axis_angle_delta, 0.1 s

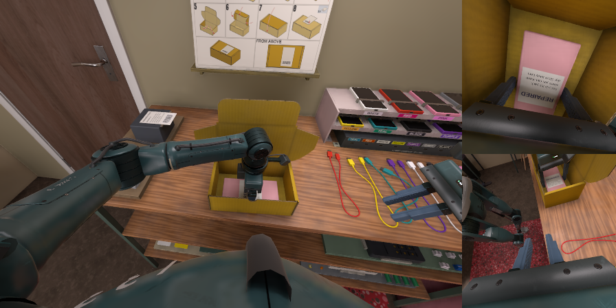R 352 -307 159, 0 65 -76, 100 1 1, 28. L 454 -4 18, 6 0 -100, -100 -6 -6, 90. Base. Head 8 45. Camera 110 11 518, 70 10 -71, 14 -99 0

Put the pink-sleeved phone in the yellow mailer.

right position: 0.0 0.0 0.0
left position: 0.0 0.0 -0.2; rotation: 0.04 -0.97 -0.22 0.2; gripper: 10.1
base: 0.0 0.0 0.0
head: 0.1 0.0
